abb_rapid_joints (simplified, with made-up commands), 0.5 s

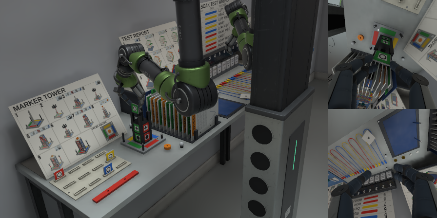R joints 45 -11 128 -29 -84 -114, 329 -517 264, 29 -11 -95, 34 94 0, 50, tips 0 -34 145, 12 33 146, -12 33 146. L joints -14 -12 117 -5 -68 -148, 433 103 186, -3 -26 -96, 98 20 -8, 29, tips 0 24 145, 12 -28 147, -12 -17 145. Torso joints 845. Base. Camera -462 914 715, 61 -67 -43, -76 -65 -6
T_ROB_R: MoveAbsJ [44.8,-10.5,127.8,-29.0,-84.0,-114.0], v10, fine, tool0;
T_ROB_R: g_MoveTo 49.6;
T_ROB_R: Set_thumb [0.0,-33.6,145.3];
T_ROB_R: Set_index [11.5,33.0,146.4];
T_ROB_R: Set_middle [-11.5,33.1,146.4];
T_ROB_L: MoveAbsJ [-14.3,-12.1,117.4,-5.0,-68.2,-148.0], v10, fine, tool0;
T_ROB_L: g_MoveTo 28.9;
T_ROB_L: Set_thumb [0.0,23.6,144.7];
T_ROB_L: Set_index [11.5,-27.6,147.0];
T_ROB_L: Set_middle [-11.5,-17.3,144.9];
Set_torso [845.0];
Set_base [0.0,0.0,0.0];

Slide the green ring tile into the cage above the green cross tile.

T_ROB_R: MoveAbsJ [44.9,-10.6,127.9,-29.0,-84.0,-114.1], v10, fine, tool0;
T_ROB_R: g_MoveTo 49.4;
T_ROB_R: Set_thumb [0.0,-33.5,145.4];
T_ROB_R: Set_index [11.5,33.1,146.3];
T_ROB_R: Set_middle [-11.5,32.9,146.4];
T_ROB_L: MoveAbsJ [-13.8,-11.6,113.4,-4.6,-66.1,-146.9], v50, fine, tool0;
T_ROB_L: g_MoveTo 14.4;
T_ROB_L: Set_thumb [0.0,17.1,143.0];
T_ROB_L: Set_index [11.5,-15.6,144.1];
T_ROB_L: Set_middle [-11.5,-17.0,144.4];
Set_base [-0.1,0.1,0.0];
